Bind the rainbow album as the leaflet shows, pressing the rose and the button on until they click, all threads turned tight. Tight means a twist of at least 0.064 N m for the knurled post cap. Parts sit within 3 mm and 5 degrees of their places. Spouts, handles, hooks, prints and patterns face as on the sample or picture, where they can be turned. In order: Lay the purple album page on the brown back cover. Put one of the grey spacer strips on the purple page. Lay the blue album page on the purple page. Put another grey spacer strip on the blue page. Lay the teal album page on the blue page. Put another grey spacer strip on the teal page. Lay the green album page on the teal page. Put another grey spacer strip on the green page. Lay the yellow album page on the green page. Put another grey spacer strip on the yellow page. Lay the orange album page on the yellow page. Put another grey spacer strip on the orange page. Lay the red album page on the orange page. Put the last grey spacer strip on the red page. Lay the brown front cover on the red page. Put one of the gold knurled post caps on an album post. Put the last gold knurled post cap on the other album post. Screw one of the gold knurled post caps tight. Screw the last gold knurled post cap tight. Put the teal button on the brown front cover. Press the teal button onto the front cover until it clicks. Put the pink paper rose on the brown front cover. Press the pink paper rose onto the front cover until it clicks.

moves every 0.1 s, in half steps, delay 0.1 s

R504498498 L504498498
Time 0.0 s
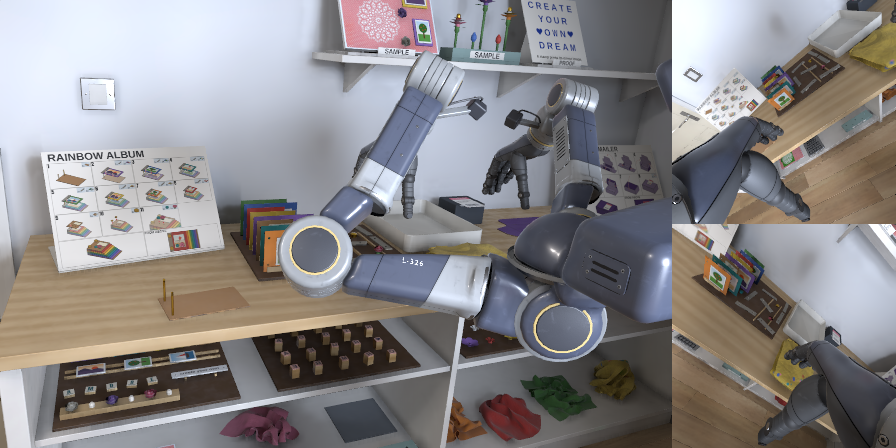C518 R589569528500600500462500592096t515488623i521606624m504606625r487607622l472604602e590567448 L523562478500600500538500408096t515512623i521394624m504394625r487393622l472396602e494565414

R502498500
R502496502502500502500
R503490506504498504500
R503482510506496503500e502500518
R503474514509496505500e500508526
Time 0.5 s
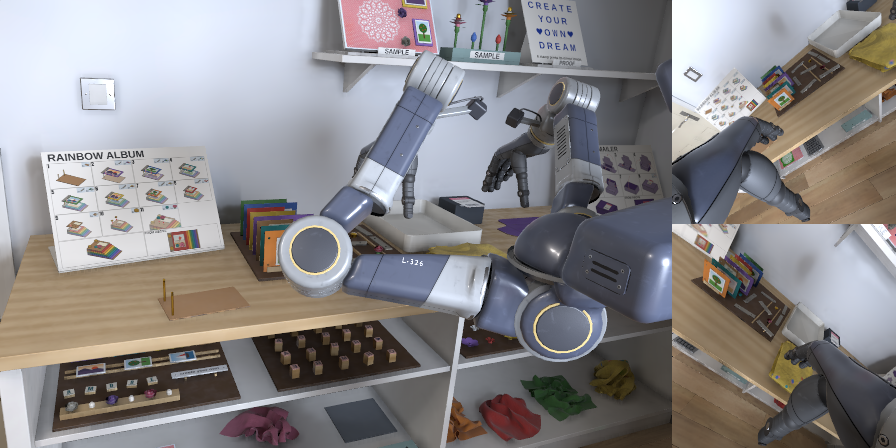C518 R589567529499600502461497592096t515488623i521606624m504606625r487607622l472604602e590567448 L523562478500600500538500408096t515512623i521394624m504394625r487393622l472396602e494565414

R504468518511494507500e503502532 L502498500
R504464522513492507500e503504534
R504458524517490507500e506502542
R506450526521490506500e506506542
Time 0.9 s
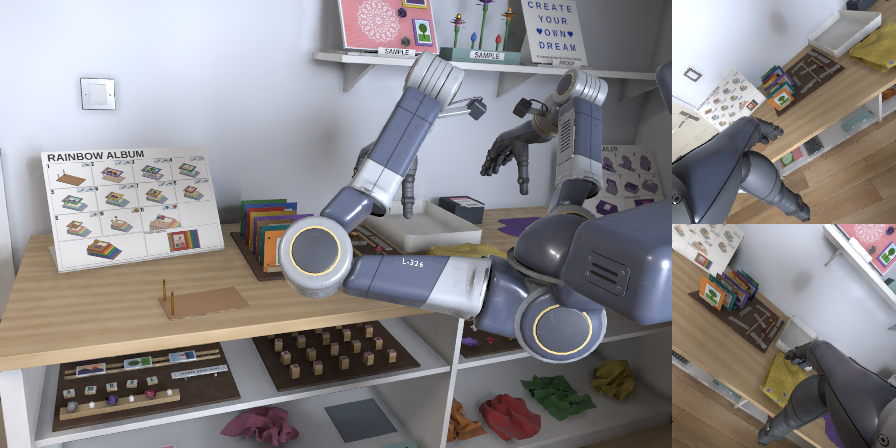C518 R589559535493599513455486588096t515488623i521606624m504606625r487607622l472604602e591568457 L523562478500600500538500408096t515512623i521394624m504394625r487393622l472396602e494565414

R508446523523488506500e511504551
R508442523524486504500e513504555
R508440523526484502500e518502561
R508438523528482497500e522502564
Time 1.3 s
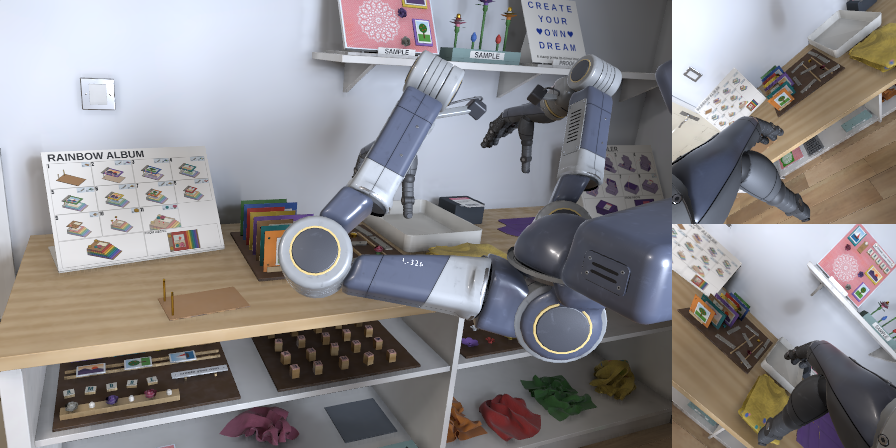C518 R589546541489595530447469579096t515488623i521606624m504606625r487607622l472604602e594568469 L523562478500600500538500408096t515512623i521394624m504394625r487393622l472396602e494565414

R508440519530480495500e526504566
R507440515531480491500e533508571
R507446513533478487500e539508573
R507454511533476483500e542504568
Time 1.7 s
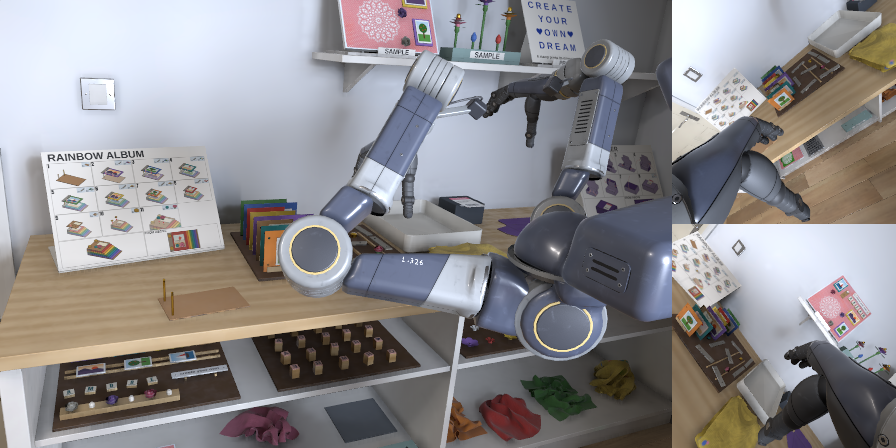C518 R590532546490586550433457560096t515488623i521606624m504606625r487607622l472604602e601570485 L523562478500600500538500408096t515512623i521394624m504394625r487393622l472396602e494565414

R507462507530476477500e548504568
R507472507528474473500e561504575
R507486509525474470500e569506574
R511500515523476464500e577508569
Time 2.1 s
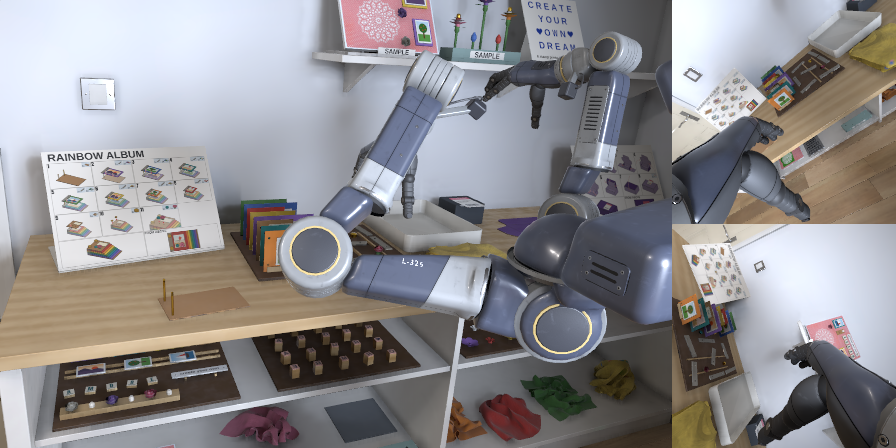C518 R591526548495576565417461539096t515488623i521606624m504606625r487607622l472604602e610570496 L523562478500600500538500408096t515512623i521394624m504394625r487393622l472396602e494565414

R518516520521478462500e582510565
R527528530517480462500e596512563
R540540537511484463500e604514557
R552554543505490467500e611518548
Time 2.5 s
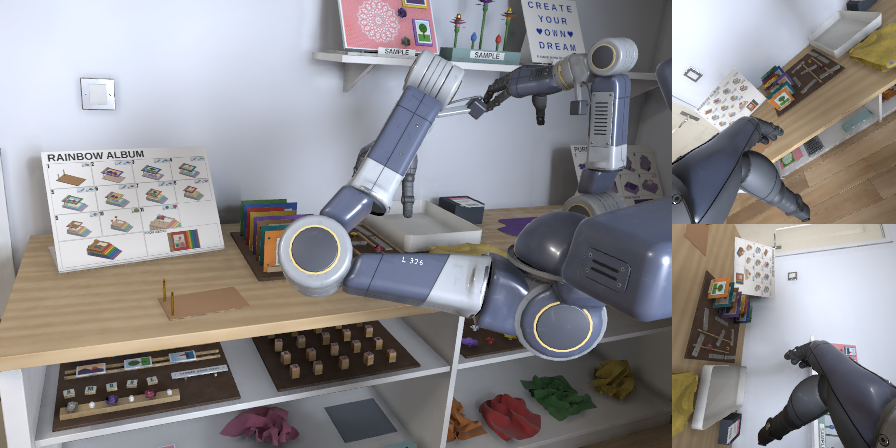C518 R596530554506566575403484521096t515488623i521606624m504606625r487607622l472604602e629572511 L523562478500600500538500408096t515512623i521394624m504394625r487393622l472396602e494565414

R561560547501494472500e616520538
R568566546496496476500e621518527
R576572543492498481500e618522515
R582580539488500481500e615526504
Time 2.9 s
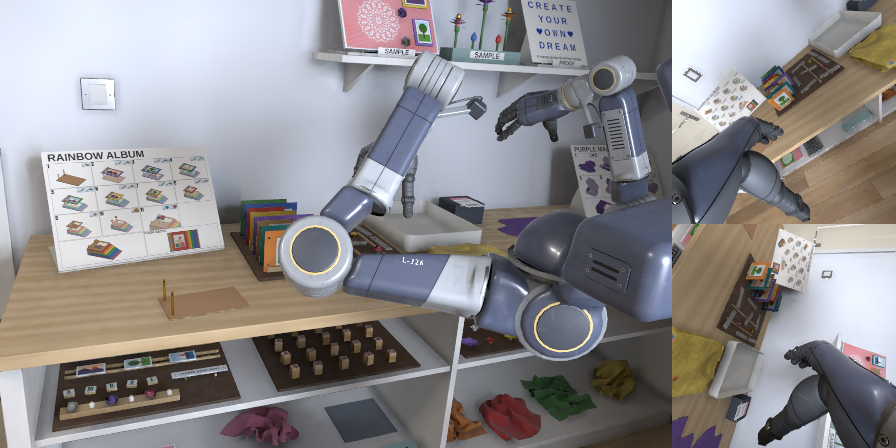C518 R612547566518564575402508517096t515488623i521606624m504606625r487607622l472604602e661577520 L523562478500600500538500408096t515512623i521394624m504394625r487393622l472396602e494565414

R585584532484500483500e618522493
R590588522481500488500e617520483
R594592514477500490500e612518474
R593592506475502492500e607518464
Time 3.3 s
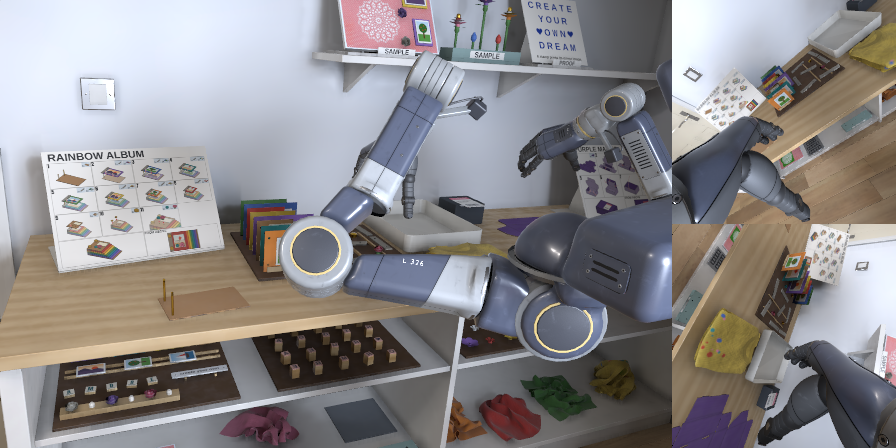C518 R632567571526571565403521515096t515488623i521606624m504606625r487607622l472604602e687582517 L523562478500600500538500408096t515512623i521394624m504394625r487393622l472396602e494565414

R592592494474504496500e595518459
R589590484472504501500e590518452
R584586478470504505500e583518446
R580582471470506507500e573514445
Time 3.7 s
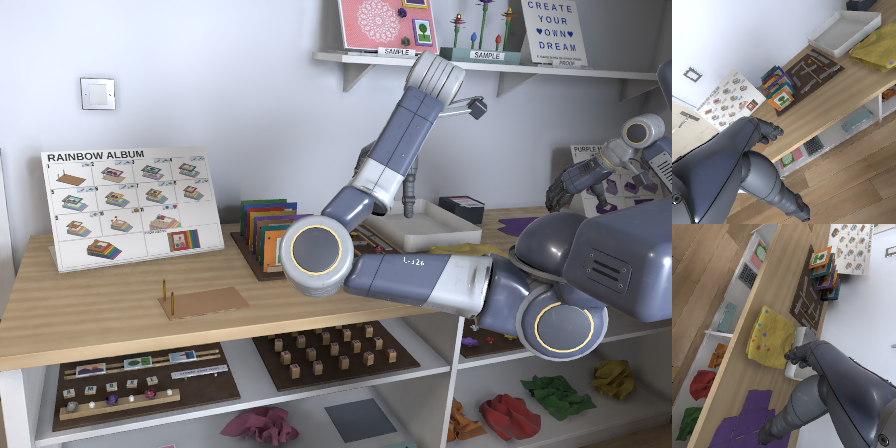C518 R652588568527583548404524513096t515488623i521606624m504606625r487607622l472604602e708586506 L524562478500600500538500408096t515512623i521394624m504394625r487393622l472396602e494565414

R575576463473506509500e567514442
R568568458473506511500e561512440
R560562456473508513500e553510441
R552556455475508514500e545512442
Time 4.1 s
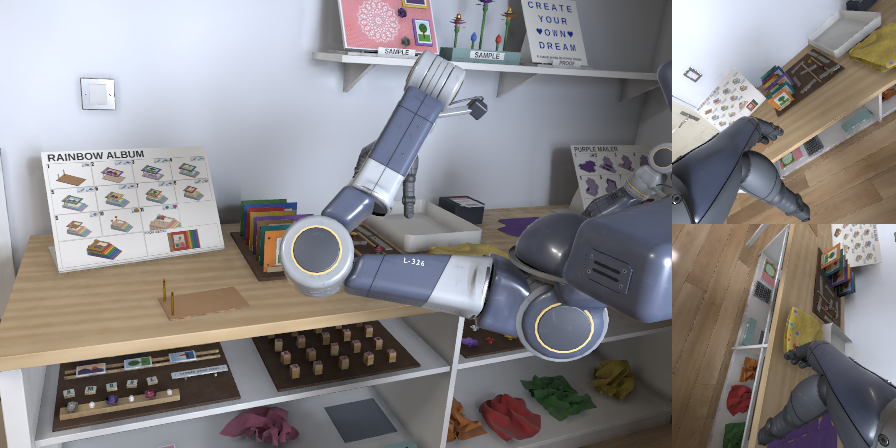C518 R667604559522593528403519513096t515488623i521606624m504606625r487607622l472604602e722589492 L524562478500600500538500408096t515512623i521394624m504394625r487393622l472396602e494565414

R546548454479508516500e537512444
R540542456481510516500e531512447
R532536459481510514500e526506453
R529530461483508514500e522506456
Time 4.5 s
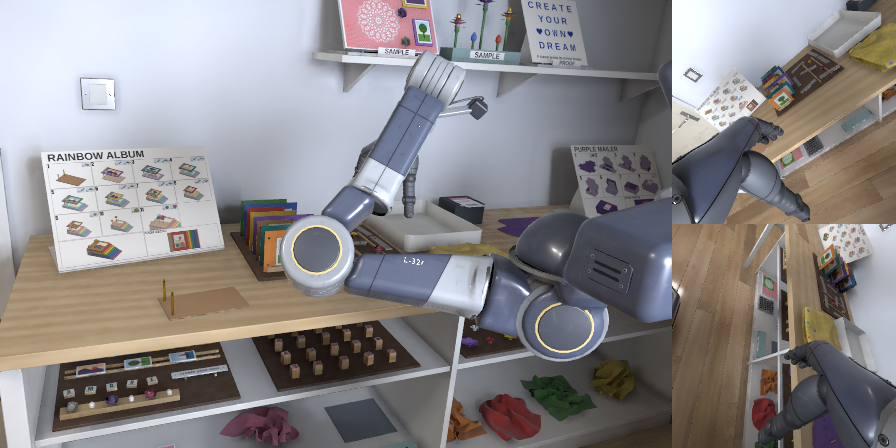C518 R675614550513598514402511517096t515488623i521606624m504606625r487607622l472604602e728591482 L524562478500600500538500408096t515512623i521394624m504394625r487393622l472396602e494565414

R523524466487508513500e518504460
R517520470489506511500e513504469
R514516475491506511500e510504473
R510512479493506509500e508504477
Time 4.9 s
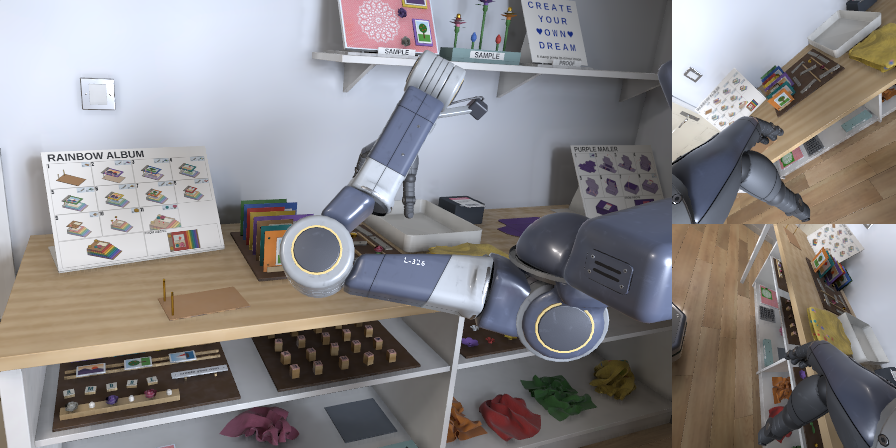C518 R679619542504600504402503522096t515488623i521606624m504606625r487607622l472604602e733592473 L524562478500600500538500408096t515512623i521394624m504394625r487393622l472396602e494565414

R508508483495504507500e505502486
R505504489
R502500496498500502500
hold
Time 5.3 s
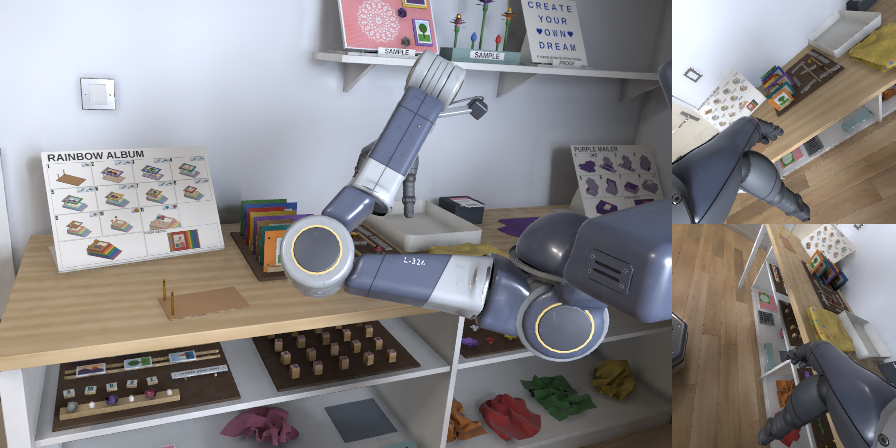C518 R681621539500600500403500524096t515488623i521606624m504606625r487607622l472604602e734593469 L524562478500600500538500408096t515512623i521394624m504394625r487393622l472396602e494565414

R500498498
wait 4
R500498496
hold
hold
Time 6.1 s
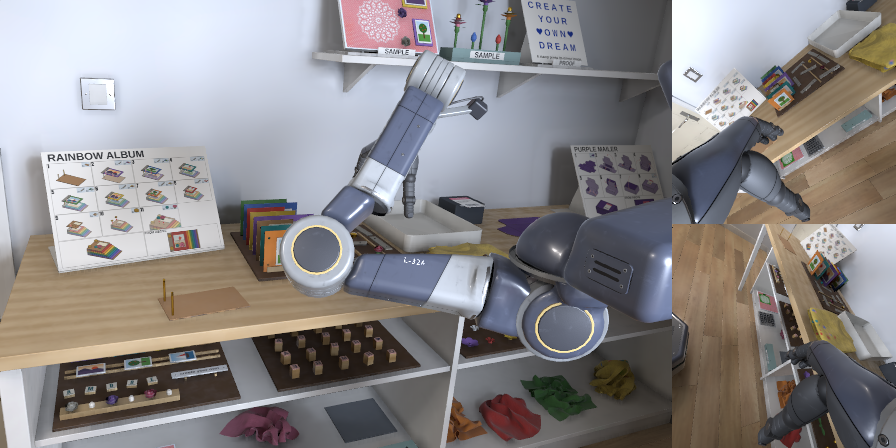C518 R681621539500600500403500524096t515488623i521606624m504606625r487607622l472604602e734593468 L524562478500600500538500408096t515512623i521394624m504394625r487393622l472396602e494565414

hold
R500496498 L500496498
R500486498e500484500 L500486498e500488500
R500472498e500468500 L502472498e500474500
R502460498e500460502 L502462498e500462500
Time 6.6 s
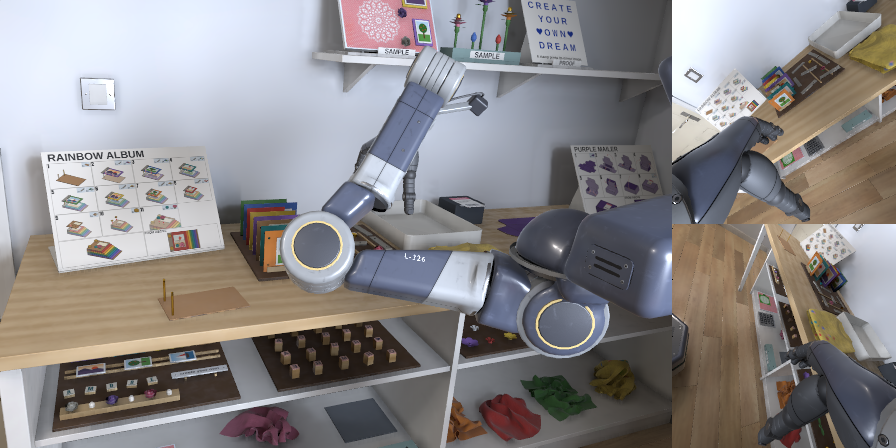C518 R681618539500600500403500524096t515488623i521606624m504606625r487607622l472604602e734590468 L524559478500600500538500408096t515512623i521394624m504394625r487393622l472396602e494562414

R502450498e500458504 L500452496e500456502
R500450498e500458504 L500450496e500454504
R500458498e500460502 L500458498e500460502
R500462498e500462502 L500462498e500462502
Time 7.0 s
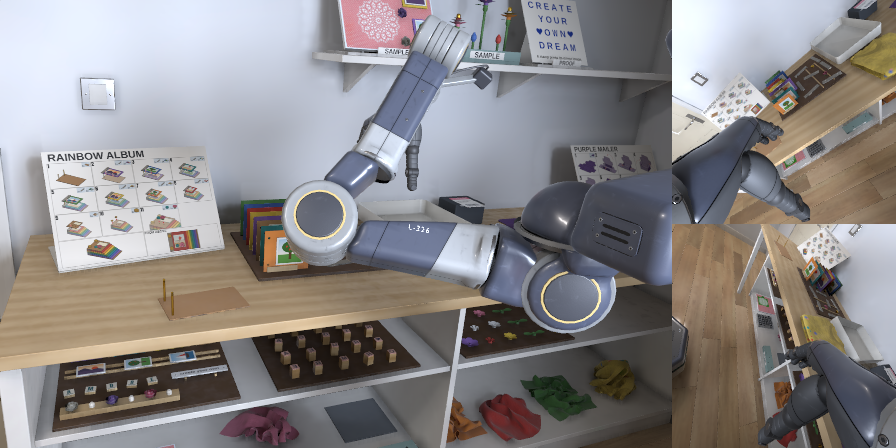C518 R681607539500600500403500524096t515488623i521606624m504606625r487607622l472604602e734580469 L524549478500600500538500408096t515512623i521394624m504394625r487393622l472396602e494552415

R500464498e498464502 L500464498e500464500
R500462498e498462502 L500464498e500464500
R500458498e500460502 L500460498e500462500
R500462498e500464502 L500462496e500464502
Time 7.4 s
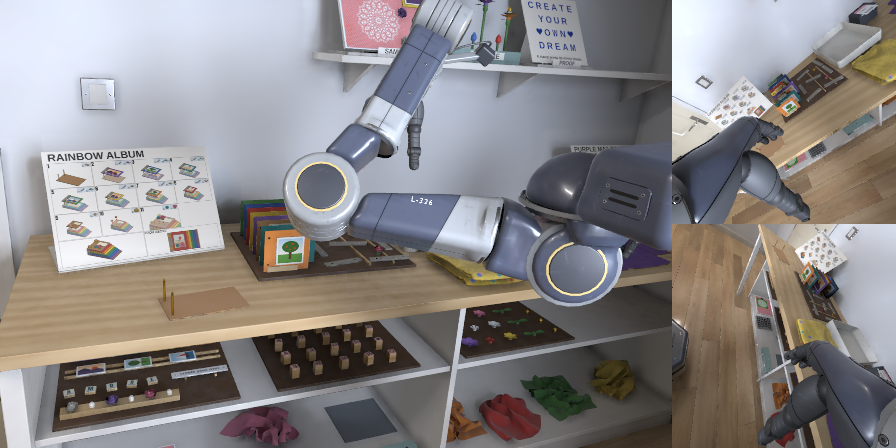C518 R681599539500600500403500524096t515488623i521606624m504606625r487607622l472604602e734572469 L524540478500600500538500408096t515512623i521394624m504394625r487393622l472396602e494543415

R500466498e498466500 L500466496e500466500
R500460498e498462500 L500462498e500462500
R500458498e500458500 L500458498e500458500
R500464498e500462500 L502464498e500464500
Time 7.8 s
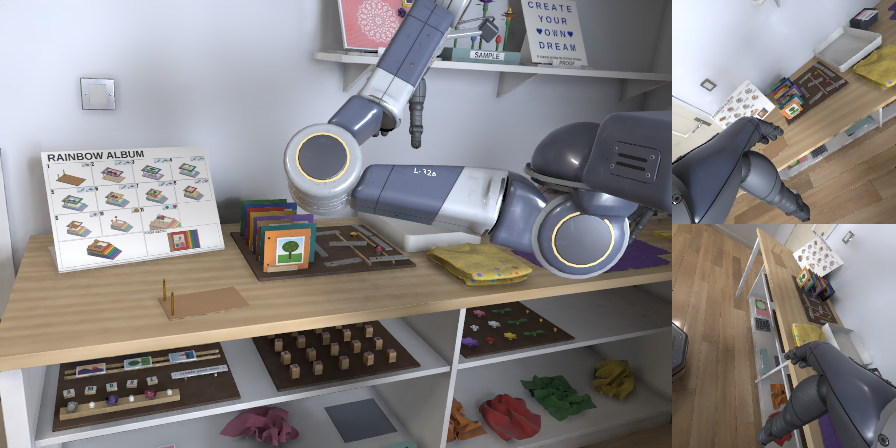C518 R681590539500600500403500524096t515488623i521606624m504606625r487607622l472604602e734563469 L524531478500600500538500408096t515512623i521394624m504394625r487393622l472396602e494535414

R500476498e500470498 L502476496e498474498
L500490496
R500496498
hold
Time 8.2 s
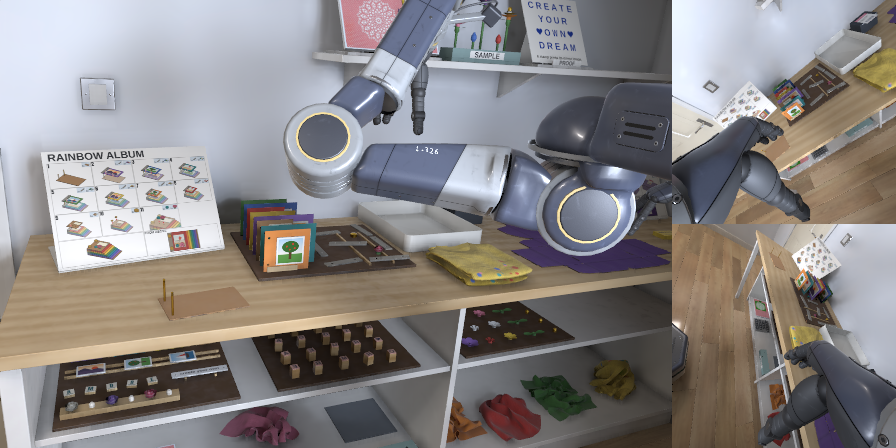C518 R681588539500600500403500524096t515488623i521606624m504606625r487607622l472604602e734559468 L524529478500600500538500408096t515512623i521394624m504394625r487393622l472396602e494532414

R500496498
hold
hold
L500498498 B504502502
B511505507
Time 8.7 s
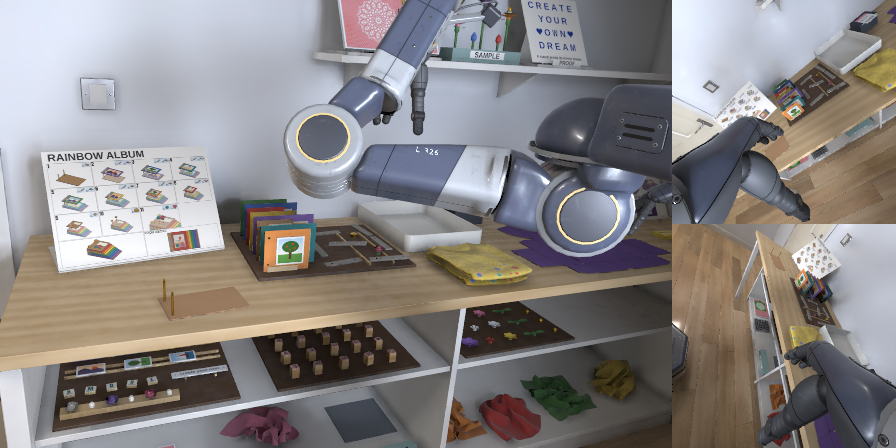C518 R680587539500600500403500524096t515488623i521606624m504606625r487607622l472604602e733559469 L524528478500600500538500408096t515512623i521394624m504394625r487393622l472396602e494532414

B518509511
B525513516
B532516520
B538519523
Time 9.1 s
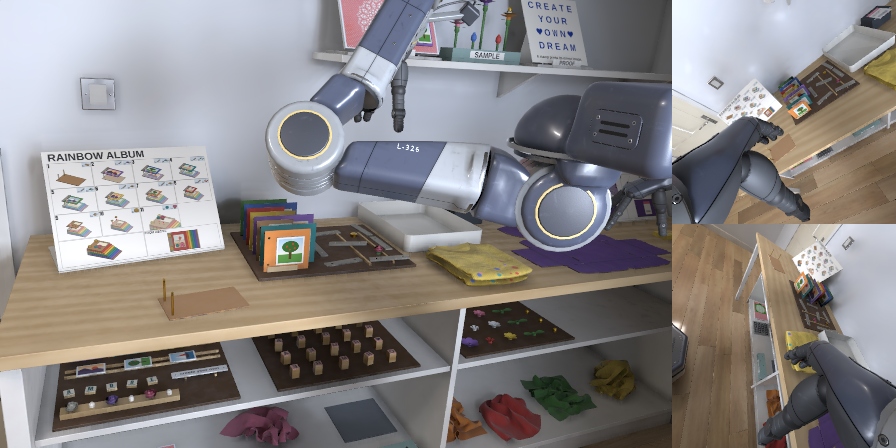C518 R665587550499600500402500519096t515488623i521606624m504606625r487607622l472604602e721559482 L511528481500600500543500410096t515512623i521394624m504394625r487393622l472396602e484532416

B543522526
B548525530
B552526532
B554528534
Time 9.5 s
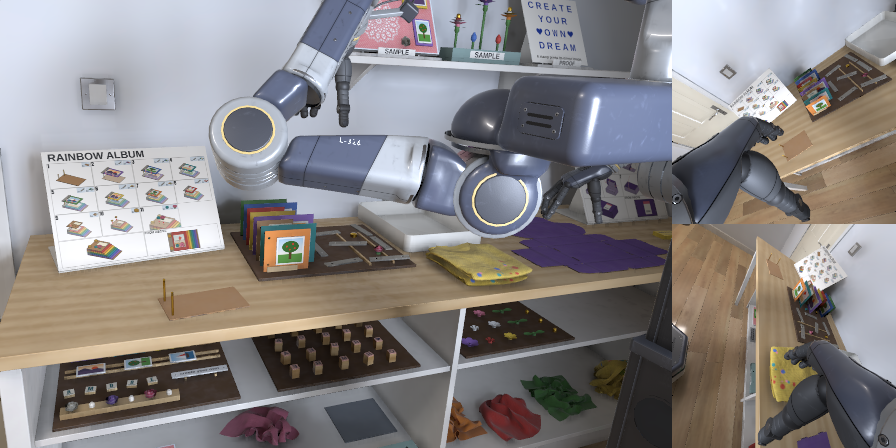C518 R638587566499600500401500512096t515488623i521606624m504606625r487607622l472604602e703559499 L490528485500600500550500413096t515512623i521394624m504394625r487393622l472396602e471532418

B556529535
B558530536
B558530536
B557530536
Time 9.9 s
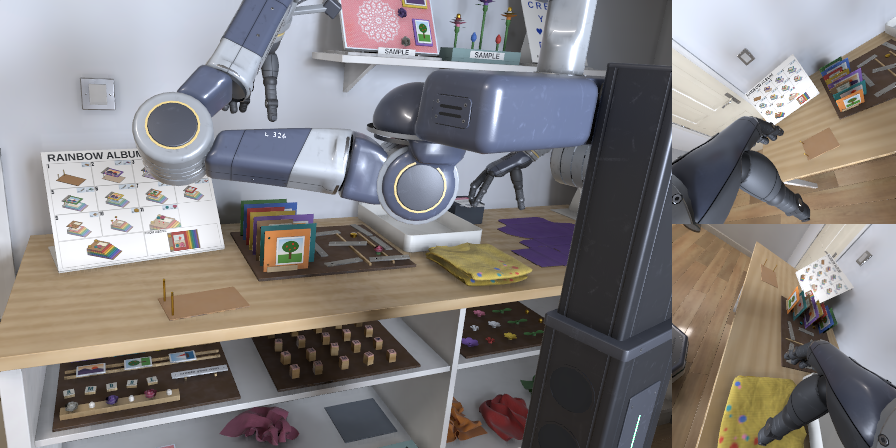C518 R598587584500600500400500501096t515488623i521606624m504606625r487607622l472604602e671559525 L460529488500600500559500419096t515512623i521394624m504394625r487393622l472396602e449532419

B555529535
B553527533
B549525531
B545523528
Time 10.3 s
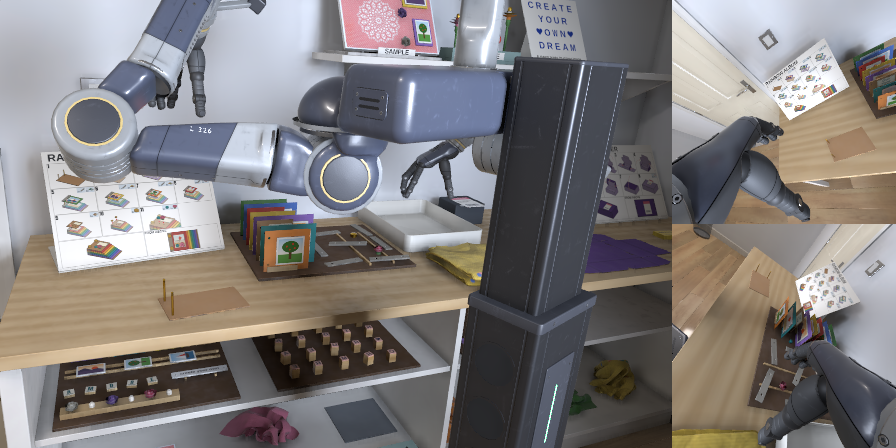C518 R553587599500600500401500489096t515488623i521606624m504606625r487607622l472604602e628559551 L427529487500600500568500427096t515512623i521394624m504394625r487393622l472396602e422532416

B540521525
B534517521
B527514517
B521511513
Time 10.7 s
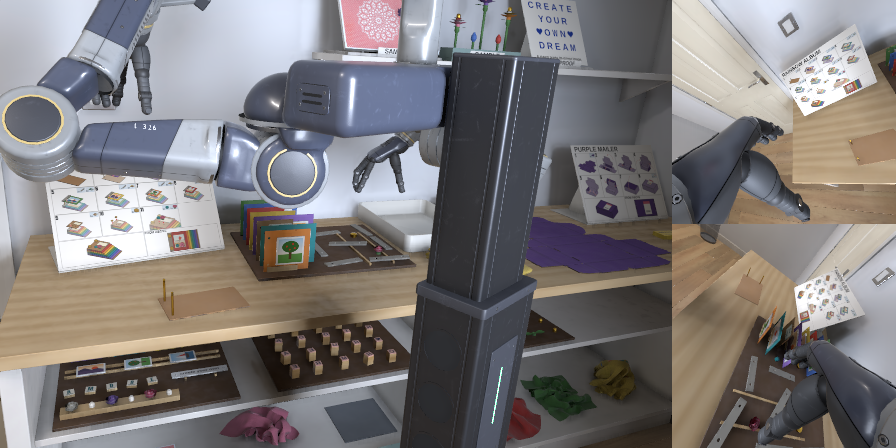C518 R529587604500600500401500483096t515488623i521606624m504606625r487607622l472604602e609559560 L410529485500600500572500431096t515512623i521394624m504394625r487393622l472396602e411531414

B514507509
B507503504
hold
hold
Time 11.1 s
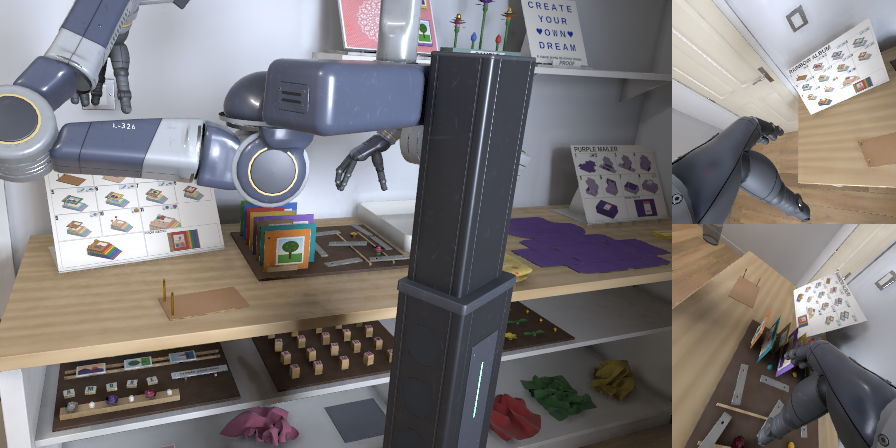C518 R520587606500600500402500481096t515488623i521606624m504606625r487607622l472604602e599559564 L404529483500600500574500433096t515512623i521394624m504394625r487393622l472396602e405531413

hold
hold
hold
hold
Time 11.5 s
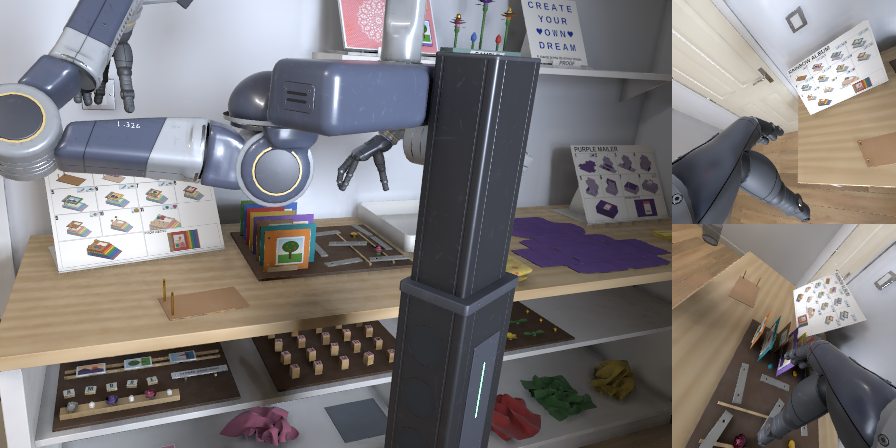C518 R521587606500600500402500481096t515488623i521606624m504606625r487607622l472604602e599559564 L405528484500600500574500433096t515512623i521394624m504394625r487393622l472396602e405531413

hold
hold
B502500498
B510501487
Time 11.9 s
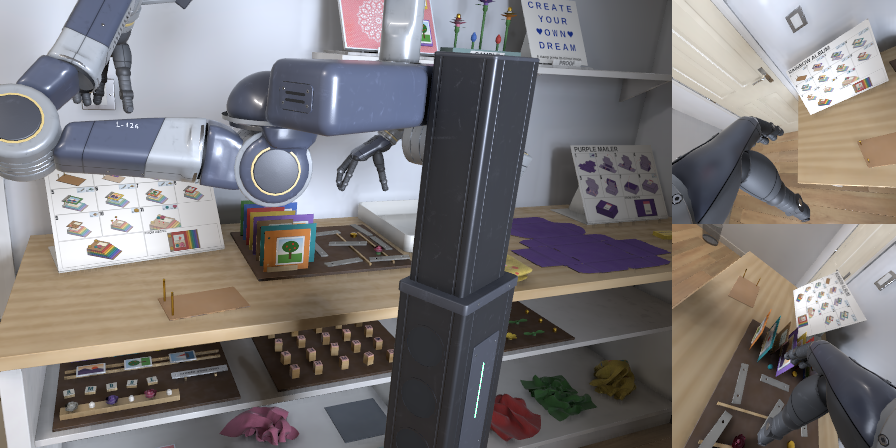C518 R521587606500600500402500481096t515488623i521606624m504606625r487607622l472604602e599559565 L405528484500600500574500432096t515512623i521394624m504394625r487393622l472396602e405532414

B523501470
B535501454
B543501445
B546501442
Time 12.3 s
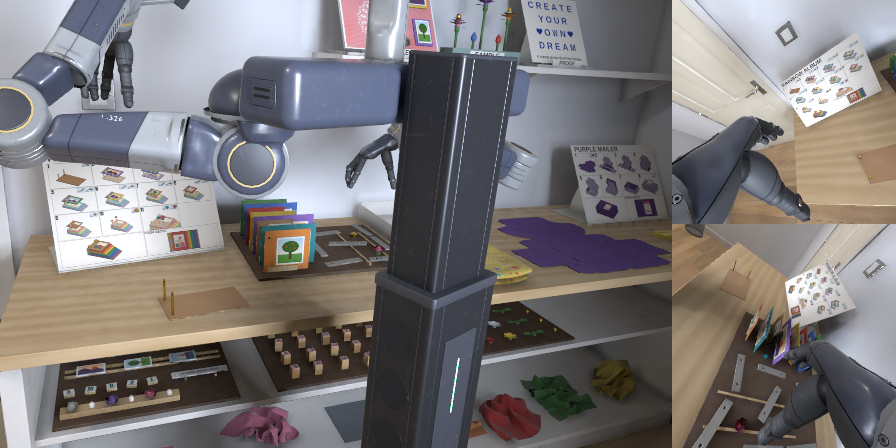C518 R529587614500600500400500493096t515488623i521606624m504606625r487607622l472604602e601559564 L398528508500600500564500424096t515512623i521394624m504394625r487393622l472396602e389532439

L500500502 B542501445
B533501455
B521500472
B508500489
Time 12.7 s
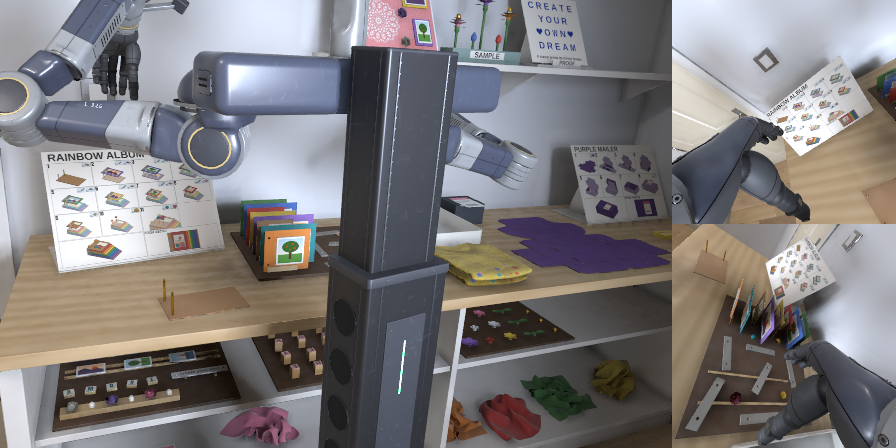C518 R537588624500600499400500507096t515488623i521606624m504606625r487607622l472604602e603559563 L393529536500600499554499416096t515512623i521394624m504394625r487393622l472396602e377531464

R503496492
hold
hold
hold
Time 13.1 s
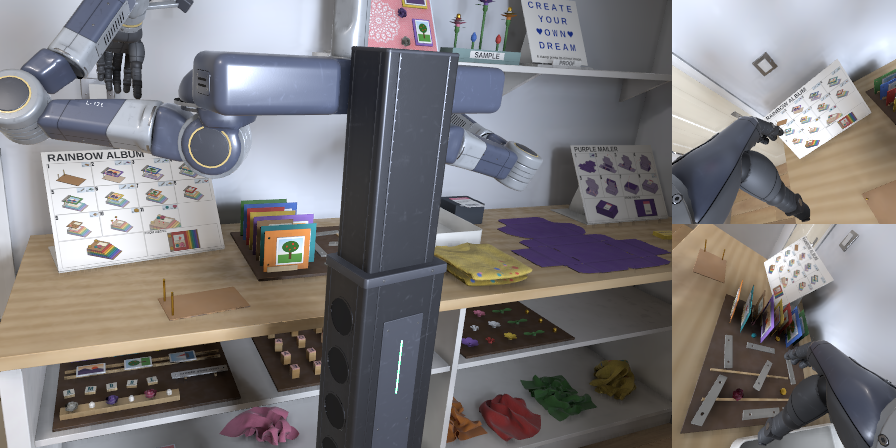C518 R539587622500600500400500507096t515488623i521606624m504606625r487607622l472604602e603559562 L395528535500600500553500415096t515512623i521394624m504394625r487393622l472396602e376531468

hold
hold
hold
hold
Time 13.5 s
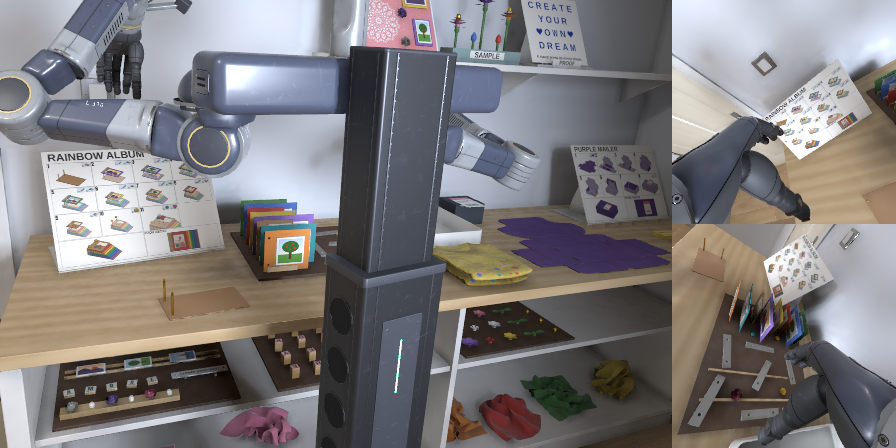C518 R538587623500600500400500507096t515488623i521606624m504606625r487607622l472604602e603559563 L394529537500600500553500415096t515512623i521394624m504394625r487393622l472396602e376532468

hold
hold
Lr500503501
Li501500500m501500500r500525500l501510505
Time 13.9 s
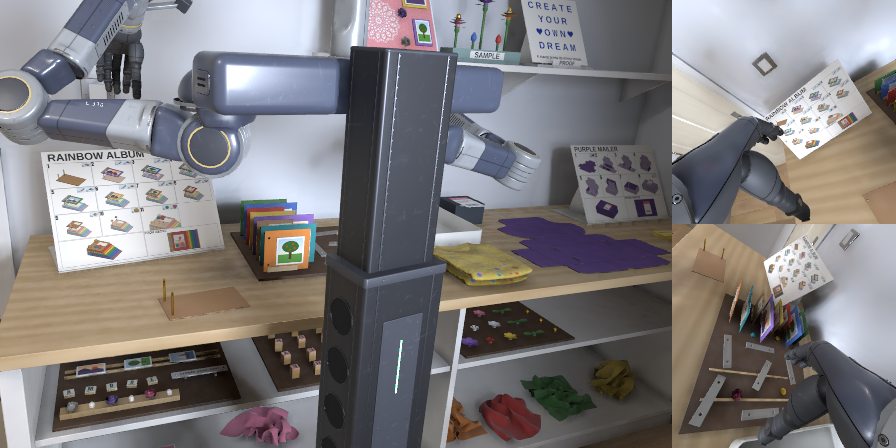C518 R538587623500600500400500507096t515488623i521606624m504606625r487607622l472604602e603559563 L394529536500600500553500415096t515512623i521394624m504394625r487394622l472396602e376532468

Li502500500m502500500r501555484l504540505
Li502500500r502559458l507562483
Lr502538446l506552457
Lr501512462l503524456
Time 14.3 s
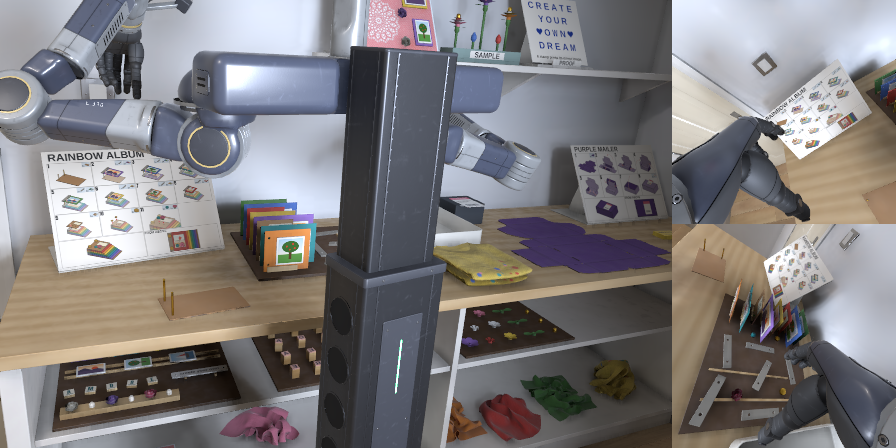C518 R539587623500600500400500507096t515488623i521606624m504606625r487607622l472604602e603559563 L394529536500600500553500415096t515512623i523394624m506394625r489459583l478459587e376532468

Ll500502474
Ll500500493
Lr501500499l501500498
Ll501500498
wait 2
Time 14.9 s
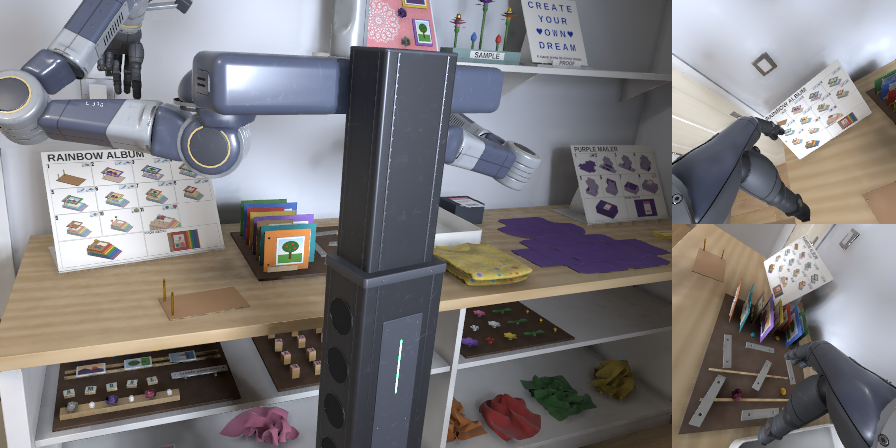C518 R539587623500600500400500507096t515488623i521606624m504606625r487607622l472604602e603559563 L394529536500600500553500415096t515512623i523394624m506394625r490460566l479461560e376532468

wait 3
L502498496
hold
hold
L500500496
Rm500498500
Ri498500500m500481499r500489501l500498501
Ri496500500m500456485r500458494l502476507
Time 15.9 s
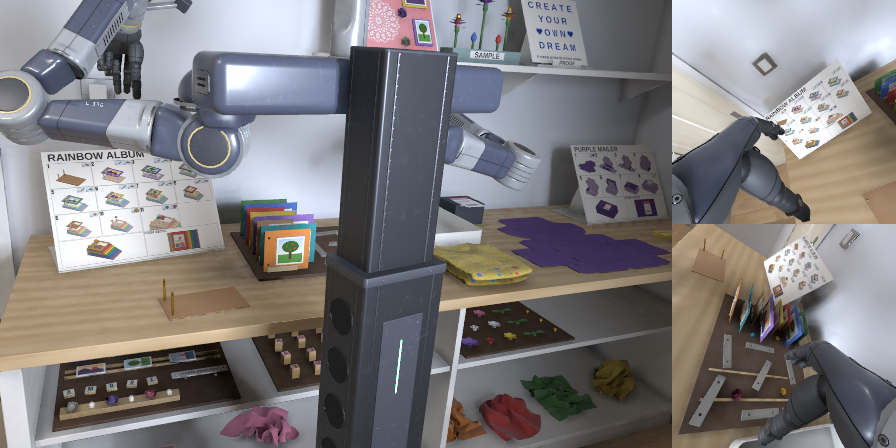C518 R539587623500600500400500507096t515488623i521606624m504601625r488604622l472604603e603559563 L394528536500600500553500415096t515512623i523394624m506394625r490460566l479461560e376532468

Ri495500500m502445462r502437467l506446496
Rm502459456r503449448l507439468
Ri498500500m502482469l505461455
Rl501489465
